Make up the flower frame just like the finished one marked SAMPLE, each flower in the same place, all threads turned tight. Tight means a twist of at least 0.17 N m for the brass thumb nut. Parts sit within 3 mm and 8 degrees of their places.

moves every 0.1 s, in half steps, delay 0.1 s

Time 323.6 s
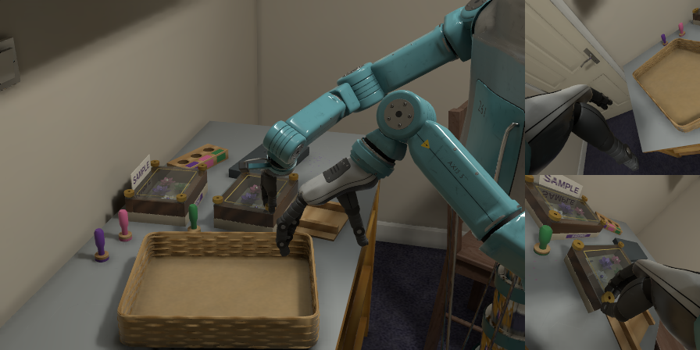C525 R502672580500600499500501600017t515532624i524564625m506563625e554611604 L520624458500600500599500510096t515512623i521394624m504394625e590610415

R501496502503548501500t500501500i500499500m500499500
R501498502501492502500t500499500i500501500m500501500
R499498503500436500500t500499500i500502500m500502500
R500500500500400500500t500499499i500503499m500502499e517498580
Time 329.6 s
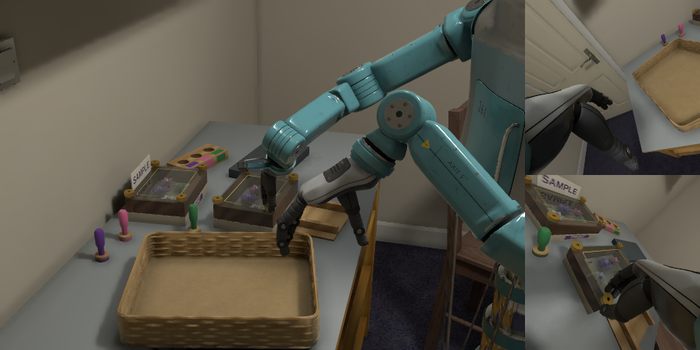C525 R502672580499600500481500598023t514528624i524566626m506565625e555610608 L520623458500600500600500510096t515512623i521394624m504394625e590610415

R502500499500386500500
R500502500500388500500e534460589
R500500500497388499500t501505500i500494500m500495500
R500498500497386499500
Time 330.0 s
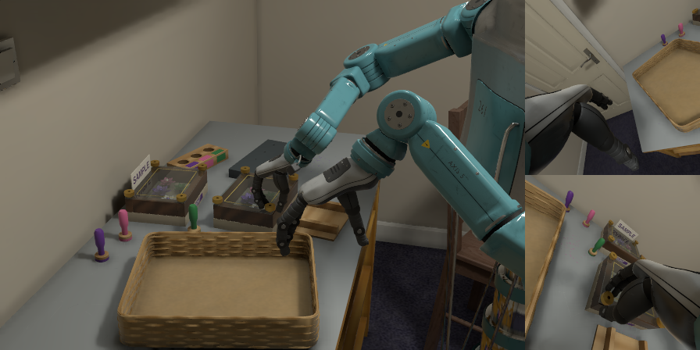C525 R502672581500600501414499552028t514525624i524569626m506568625e561603627 L520623458500600500600500510096t515512623i521394624m504394625e590610415

R501498502497406499500t501505500i500494500m500495500
R500498500498450501500t501501500i499497499m500499500
R499500498498506501500t501506498i499493498m500497498
R501500497497564499500t502514495i498490496m500493496e482522469
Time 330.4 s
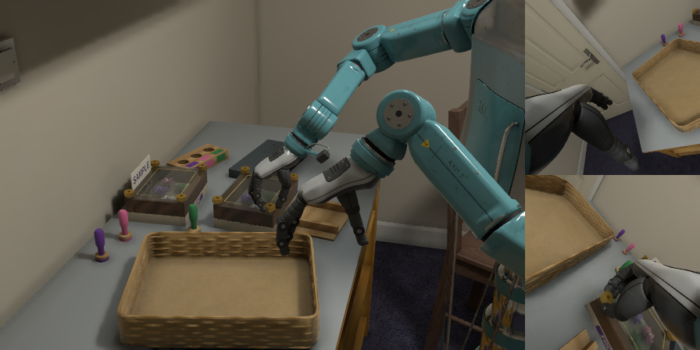C525 R502672581500600500400500491020t515530624i524566626m506564626e567596638 L520623458500600500600500510096t515512623i521394624m504394625e590610415

R501500497497600499500t502520493i498487496m500490496
R498500497500614500500t503518494m500491496
R498498497500616500500i498486496m500491497e460542412
R496498498500616500500t504518494i498487496
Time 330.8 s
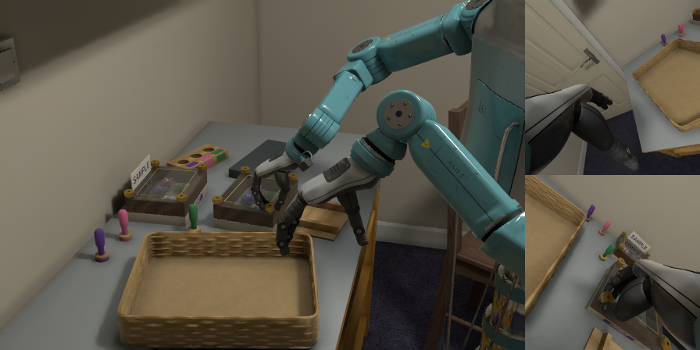C525 R502672581500600499413501549016t514533623i524565626m506562624e562603629 L520623458500600500600500510096t515512623i521394624m504394625e590610415

R496498498503616501500
R497498499503618501500t505520493e470524399
R497500499500618500500
R497498499500616500500
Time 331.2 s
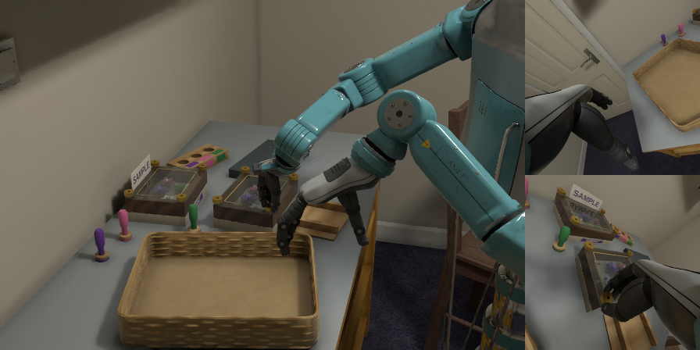C525 R502672580500600499478500597016t513532624i525563625m506561624e555610609 L520623458500600500600500510096t515512623i521394624m504394625e590610415

R500500500502594499500t503511497i498494498m500496498
R501500502502552499500t500501500i500499500m500499500
R501498502503496501500t500499500i500501500m500501500
R501498502501438502500t500499500i500502500m500502500e510504552
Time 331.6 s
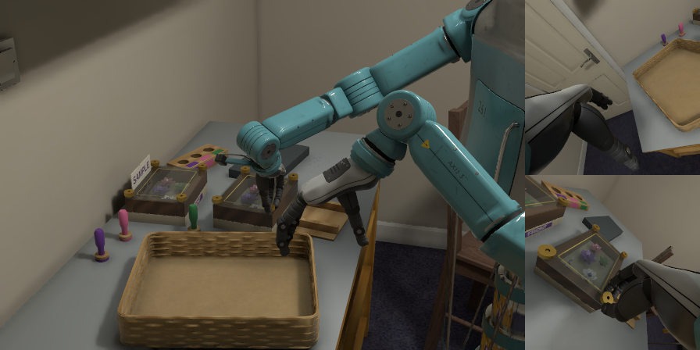C525 R502672580500600500540500592017t513531624i525564625m506562625e552610594 L520623458500600500600500510096t515512623i521394624m504394625e590610415

R501500502500400500500t500499500i500502500m500502500
R503502501499388498500t500499500i500503500m500502500
R503502501500386500500t500497499i500504500m500503500e524482595
R502502499500386500500m500503500
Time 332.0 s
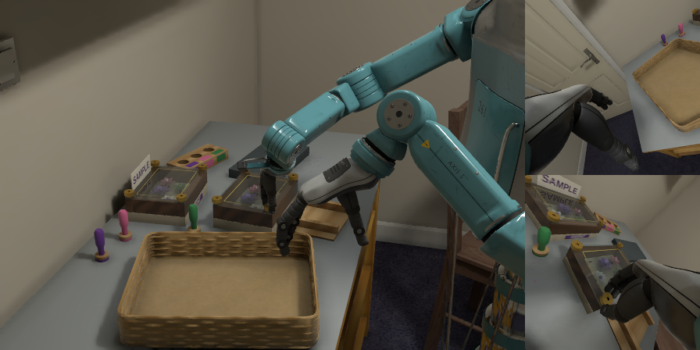C525 R502672581500600500481500598022t513528624i525566626m506564625e555610608 L520623458500600500600500510096t515512623i521394624m504394625e590610415

R502500499499386498500t500498500
R503500501499388498500t501499501m500502500e535460591
R501500502497388499500t502503501i499494500m500496501
R500500500497386499500t502505501
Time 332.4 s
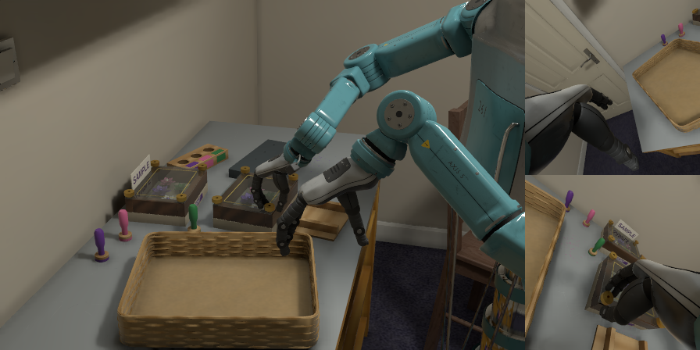C525 R502672581500600501414500552028t513525624i525569626m506567625e561603627 L520623458500600500600500510096t515512623i521394624m504394625e590610415

R500498500498406501500t501505500i499494500m500495500e526458552
R500498500498450501500t501501499i499497499m500498499
R501500497t501506498i499494498m500496498
Rt501513496i499490497m500493497
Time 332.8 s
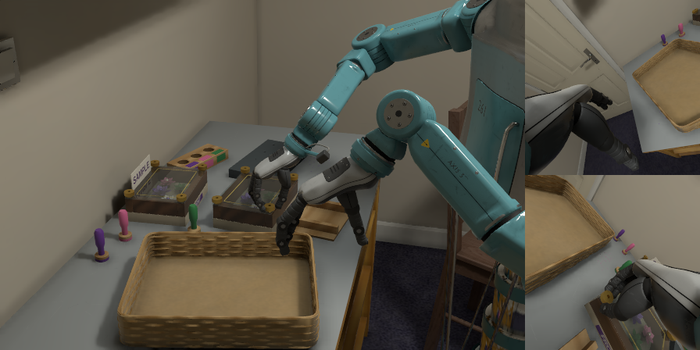C525 R502672581500600501400500491021t515530624i524567626m506564626e567595638 L520623458500600500600500510096t515512623i521394624m504394625e590609415

Rt502520493i498487496m499490495
Rt502518494
Ri498486496m500490496
R500498496499522498500t503517494
R500498496499566498500
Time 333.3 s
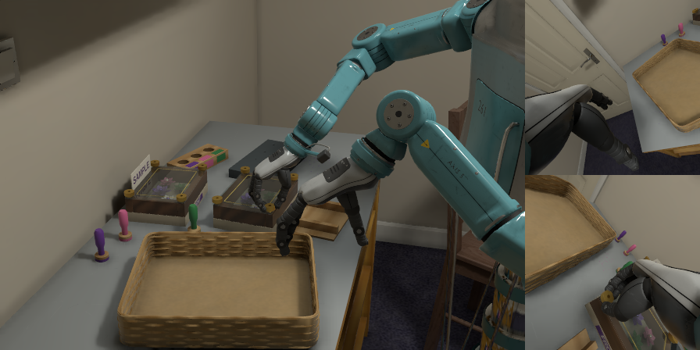C525 R502672581500600500400500490016t514533623i524566626m506562624e567595638 L520624458500600500600500510096t515512623i521394624m504394625e590610415

R499498494498600501500
R499498494499614503500e462544425
R499498494501616502500
R497498495500616500500
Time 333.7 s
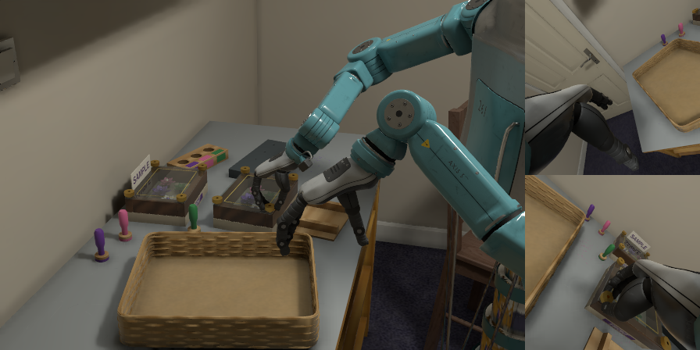C525 R502672581500600499413500549016t514533623i525565626m507562625e562603628 L520623458500600500600500510096t515512623i521394624m504394625e590610415

R496498498500616500500t505519493i498488496e466532404
R496498498500616500500
R496496498502616499500
R497498499502616499500
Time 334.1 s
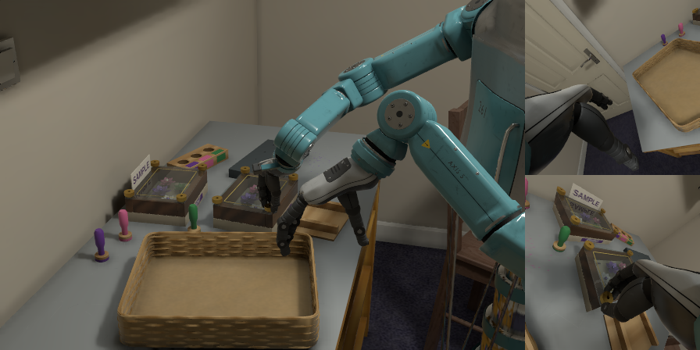C525 R502672580500600499488501599016t514532624i525564625m507561624e554611604 L520623458500600500600500510096t515512623i521394624m504394625e590610415

R500498500503594501500t502512497i498494499m500496499
R503498501503550501500t500501500i500499500m500499500
R502498503502496499500t500499500i500501500m500501500e500494507
R502498503500438500500t500499500i500502500m500502500e510500552
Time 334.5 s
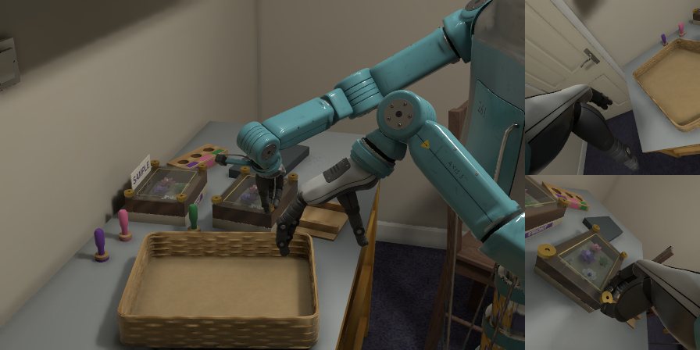C525 R502672580499600500540500592017t514530624i524564626m507561625e552610594 L520623458500600500600500510096t515512623i521394624m504394625e590610415

R501500502500400500500t500499500i500503500m500503500
R503502501500388500500i500503500m500503500
R503502501500386500500t500498500i500503500m500503500e523482598
R502500499499386498500t500498499
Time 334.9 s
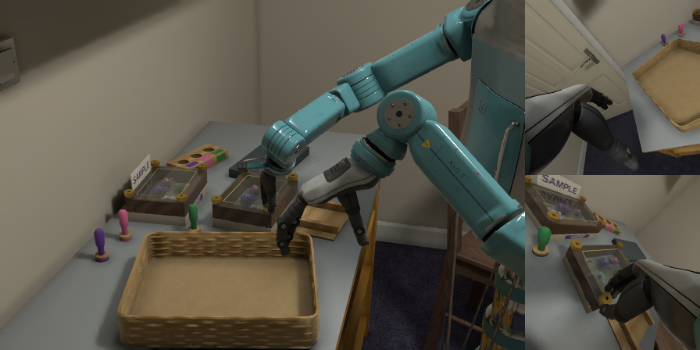C525 R502672580499600500481500598022t514528624i525567626m507564625e555610608 L520623458500600500600500510096t515512623i521394624m504394625e590610415

R502500499499386498500t500498500m500503500
R502500499499386498500m500503500e535460591
R503500501497386499500t501504501i499494500m500496501
R503500501497386499500m500496500
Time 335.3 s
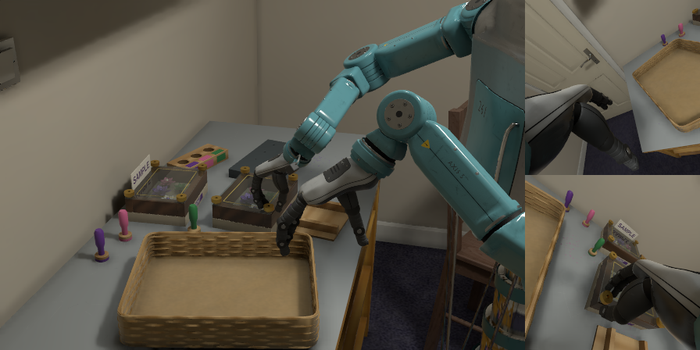C525 R502672581500600501414500552027t514526624i525569626m507567625e561603627 L520623458500600500600500510096t515512623i521394624m504394625e590610415

R503500501498406501500t501505500i499498499m500495500e526460552
R502500496498450501500i499495498m500499499
R502500496497506499500t501508498i499492498m499496498
R501502495497562499500t502514495i499488497m499492496
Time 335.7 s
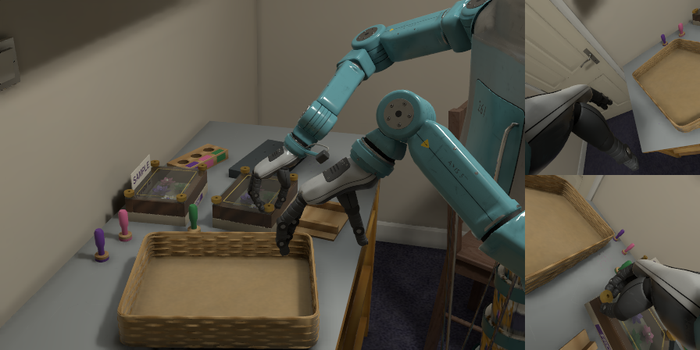C525 R502672581500600501400500492021t515531624i524568626m507565626e567596638 L520623458500600500600500510096t515512623i521394624m504394625e590610415

R501500495499600498500t502519493i498486496m499490496e471542443
R500500496500614500500
R500500496500616500500i498486496
R499498498501616502500t504518493e464536408
